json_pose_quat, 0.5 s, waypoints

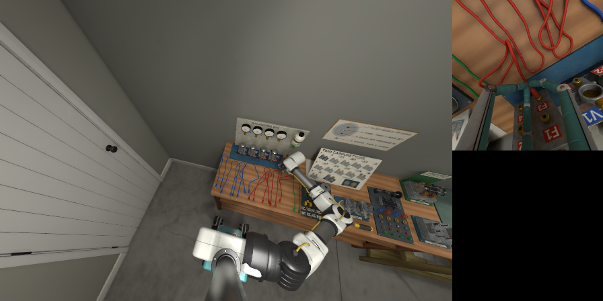R 638 -314 46, 20 0 -98, 87 46 17, 1, tips 0 -5 198, 10 4 200, -4 1 200. Base. Camera 39 7 1183, 49 13 -86, 25 -97 -1
{"arm": {"position": [0.638, -0.314, 0.046], "rotation": [0.085, 0.517, 0.850, 0.050], "gripper": 0.001, "thumb": [0.000, -0.005, 0.198], "index": [0.010, 0.004, 0.200], "middle": [-0.004, 0.001, 0.200]}, "base": [0.000, 0.000, 0.000]}

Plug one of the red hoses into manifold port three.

{"arm": {"position": [0.648, -0.313, 0.048], "rotation": [0.089, 0.517, 0.849, 0.053], "gripper": 0.044, "thumb": [0.000, 0.021, 0.186], "index": [-0.027, -0.016, 0.180], "middle": [0.030, -0.017, 0.179]}}
